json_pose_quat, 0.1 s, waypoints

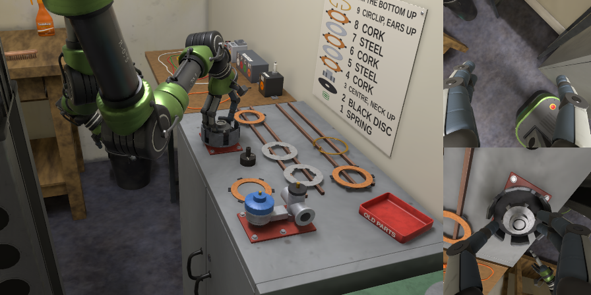R 423 188 967, -1 0 -100, -86 -52 1, 61, tips 0 -39 145, 12 40 147, -12 39 147. L 145 509 738, 33 33 -88, 63 -77 -5, 126, tips 0 75 145, 12 -74 147, -12 -74 147. Base. Camera 86 -822 1500, 27 82 -50, 95 -31 2
{"right": {"position": [0.423, 0.188, 0.967], "rotation": [0.004, 0.871, -0.491, -0.005], "gripper": 0.061, "thumb": [0.000, -0.039, 0.145], "index": [0.012, 0.040, 0.147], "middle": [-0.012, 0.039, 0.147]}, "left": {"position": [0.145, 0.509, 0.738], "rotation": [0.105, -0.916, -0.319, -0.219], "gripper": 0.126, "thumb": [0.000, 0.075, 0.145], "index": [0.012, -0.074, 0.147], "middle": [-0.012, -0.074, 0.147]}, "base": [0.000, 0.000, 0.000]}

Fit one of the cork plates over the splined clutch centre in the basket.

{"right": {"position": [0.423, 0.188, 0.974], "rotation": [0.006, 0.872, -0.489, -0.003], "gripper": 0.060, "index": [0.012, 0.037, 0.147], "middle": [-0.012, 0.038, 0.147]}, "left": {"rotation": [0.108, -0.916, -0.315, -0.223]}, "base": [0.000, -0.001, 0.000]}
